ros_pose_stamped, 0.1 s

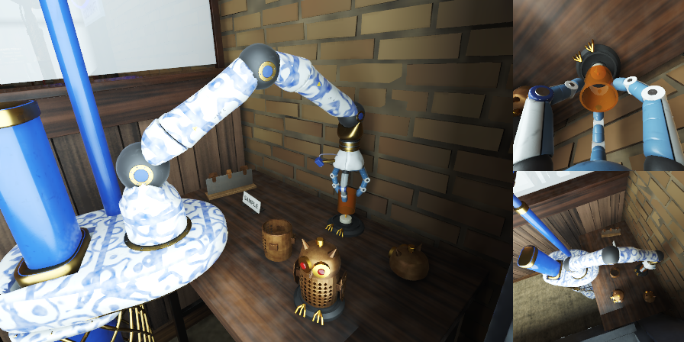R 627 58 126, 1 0 -100, 71 71 1, 50, tips 0 -32 146, 29 16 146, -29 17 146. Base. Camera 145 -647 561, 24 89 -38, 96 -29 -7
pose: {position: {x: 0.6272, y: 0.0582, z: 0.1262}, orientation: {x: 0.383, y: 0.924, z: 0.004, w: 0.005}}
gripper: {position: 0.0498}
thumb: {thumb_x: 0.0000, thumb_y: -0.0322, thumb_z: 0.1464}
index: {index_x: 0.0286, index_y: 0.0165, index_z: 0.1464}
middle: {middle_x: -0.0290, middle_y: 0.0169, middle_z: 0.1462}
base: {forward: 0.0000, left: 0.0000, turn_left: 0.000}

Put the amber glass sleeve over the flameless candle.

pose: {position: {x: 0.6274, y: 0.0583, z: 0.1229}, orientation: {x: 0.383, y: 0.924, z: 0.004, w: 0.006}}
gripper: {position: 0.0351}
thumb: {thumb_x: 0.0000, thumb_y: -0.0221, thumb_z: 0.1437}
index: {index_x: 0.0149, index_y: 0.0087, index_z: 0.1416}
middle: {middle_x: -0.0164, middle_y: 0.0099, middle_z: 0.1418}
